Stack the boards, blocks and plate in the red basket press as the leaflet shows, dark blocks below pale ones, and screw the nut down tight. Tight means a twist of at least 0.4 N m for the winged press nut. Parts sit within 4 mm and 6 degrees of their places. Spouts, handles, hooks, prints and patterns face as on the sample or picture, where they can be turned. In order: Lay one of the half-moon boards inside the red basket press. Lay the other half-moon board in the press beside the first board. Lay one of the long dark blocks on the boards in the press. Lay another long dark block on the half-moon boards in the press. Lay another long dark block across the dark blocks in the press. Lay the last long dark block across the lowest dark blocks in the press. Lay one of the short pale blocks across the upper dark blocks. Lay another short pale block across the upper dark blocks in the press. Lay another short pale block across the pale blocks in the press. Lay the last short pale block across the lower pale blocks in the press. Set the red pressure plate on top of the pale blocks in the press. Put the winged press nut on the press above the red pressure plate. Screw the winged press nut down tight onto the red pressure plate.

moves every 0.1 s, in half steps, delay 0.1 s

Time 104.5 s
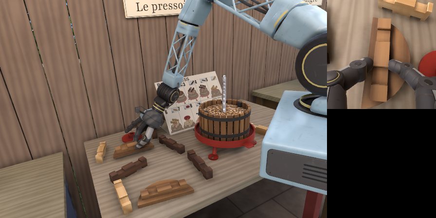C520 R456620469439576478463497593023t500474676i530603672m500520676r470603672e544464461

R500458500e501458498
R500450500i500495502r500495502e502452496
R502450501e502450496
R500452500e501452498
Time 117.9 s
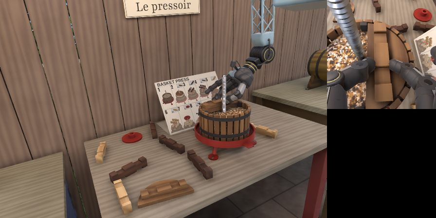C520 R561583480428564474465499594021t500478674i530594677m500522677r470595676e603424486

Rt500507498m500489497
Rt500499500m500500501
R500496500m500500499
R500494500t500499500m500500499
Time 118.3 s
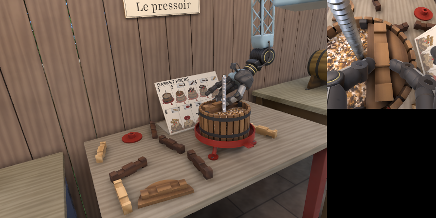C520 R561584480428564474465498594024t500476675i530594677m500524679r470595676e604424486

R498494499t500499500m500500499
Rt500497500m500502500
R500498500t500494500i500510495m500505500r500510495
Rt500494501i500517491r500519490
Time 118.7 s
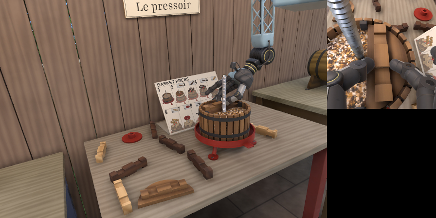C520 R560583480428564474465498594030t500473675i530597676m500527678r470597675e603424486

R502498501t500496501i500517490m500503500r500519489
R503488499t500496501i500516489r500514490
R505472498501498498500t500494501i500514490m500502500
R512446490504490493500t500492501i500511492m500503500r500506495
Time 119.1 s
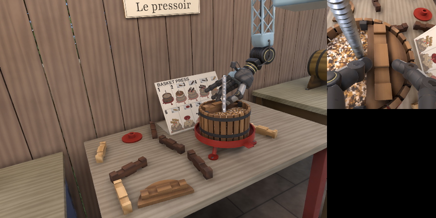C520 R561580480428565474464498593037t500470675i530618662m500530678r470614666e603421485

R512428475506482487500t500492501i500506495e452410474
R498436459509478482500
R479458447511474478500t500499500i500501499
R464476447512472477500t500502500i500503498r500505496
